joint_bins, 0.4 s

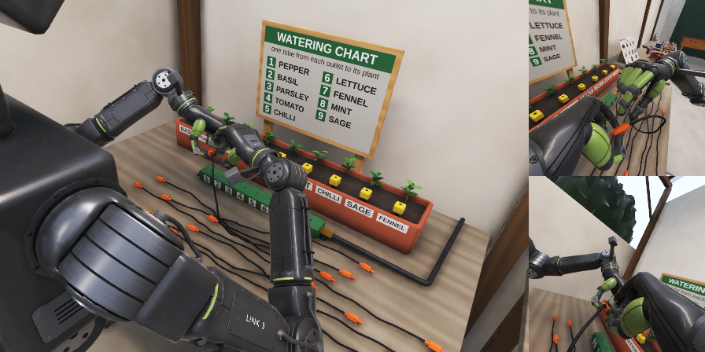R joints 31 26 -27 113 87 -47 -25, 453 15 241, 14 76 -64, 34 57 75, 22, tips 15 21 125, 15 72 126, 6 44 74, -10 40 66, -21 39 59. L joints 48 26 -30 95 86 -85 17, 459 41 205, -47 -47 -75, -72 69 2, 4, tips 17 -29 107, 19 -52 108, 7 -45 63, -10 -42 56, -22 -42 51. Torso joints 414. Base. Camera -97 -470 664, 70 45 -56, 58 -81 8

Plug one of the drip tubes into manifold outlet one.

130 119 121 120 136 126 85 23 129 133 126 129 122 126 128 128 127 128 128 127 128 128 128 128 128 128 128 128 128 128 0 128 128 128 128 128 128 128 128 128 128 128 128 128 128 128 128 128 128 128
